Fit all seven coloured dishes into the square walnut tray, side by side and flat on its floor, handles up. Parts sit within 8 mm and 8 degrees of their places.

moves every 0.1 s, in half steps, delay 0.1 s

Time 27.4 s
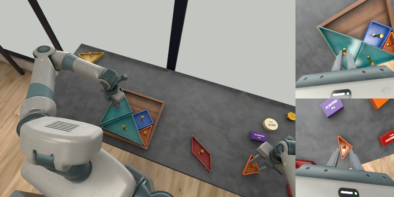C560 R630746298500600500562500421039e609665216 L454744379500600500576500436015e376677411

R499498499
R497498500 L497498500
L494498500
hold
hold
R496496499
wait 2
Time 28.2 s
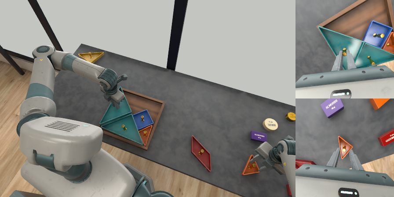C560 R630746298500600500562500421039e609665216 L454744380500600500577500436015e375677411

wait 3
R485480505 L494480503
R466464510500502500500 L489464512
R431454521500504500500e505486513 L466454542
R398456528 L439460574
R373466537500504500500 L419472599
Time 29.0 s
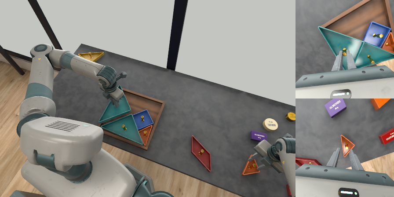C560 R625741300500600500561500421039e609664216 L453740382500600500576500435015e373674410

R363476539500506500500 L409486610
R361486541 L409492610
R363494539499506501500 L412496607
R363496539500506503500 L427496590
R361498541500506503500e512510590 L446496567
